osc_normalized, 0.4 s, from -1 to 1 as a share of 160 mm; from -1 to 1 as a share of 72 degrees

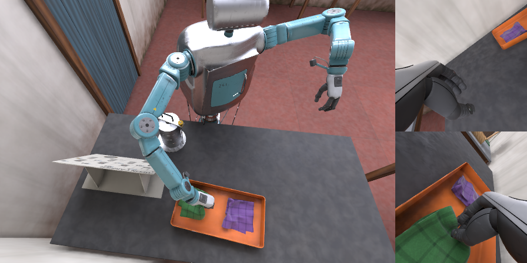R 547 -358 46, 6 -5 -100, 64 77 0, 0, tips 15 36 124, 21 51 125, 5 51 125. L 449 270 342, 0 0 -100, -94 34 0, 33, tips 15 -23 124, 21 -71 125, 4 -71 125. Base. Camera 654 -468 965, -45 25 -86, 46 89 2

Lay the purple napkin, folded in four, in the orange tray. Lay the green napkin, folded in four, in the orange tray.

[0.099, 0.126, -0.097, 0.000, 0.000, 0.000, 0.99, 0.000, 0.000, 0.000, 0.000, 0.000, 0.000, 0.000, 0.000, 0.000, 0.000, 0.000, 0.000, 0.000, 0.000, 0.000, 0.31, 0.000, 0.000, 0.000, 0.000, 0.000, 0.000, 0.000, 0.000, 0.000, 0.000, 0.000, 0.000]
